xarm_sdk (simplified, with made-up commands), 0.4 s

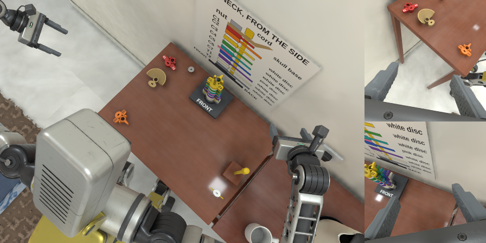R 452 -415 357, 65 20 -73, 30 -96 0, 80. L 443 408 246, 18 -66 -73, -96 -27 0, 80. Base. Camera 183 -200 1117, 21 10 -97, 43 -90 0
right.set_servo_cartesian([451.9, -414.8, 356.9, -179.9, -42.8, 17.1])
right.set_gripper_position(617)
left.set_servo_cartesian([443.1, 408.4, 246.2, 179.9, -42.9, -74.5])
left.set_gripper_position(615)
base.move(0.0, 0.0, 0.0)

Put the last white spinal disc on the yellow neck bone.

right.set_servo_cartesian([450.6, -415.9, 356.2, -179.9, -42.8, 17.1])
left.set_servo_cartesian([443.9, 407.3, 246.0, 179.9, -42.9, -74.5])
base.move(0.0, 0.0, -5.9)
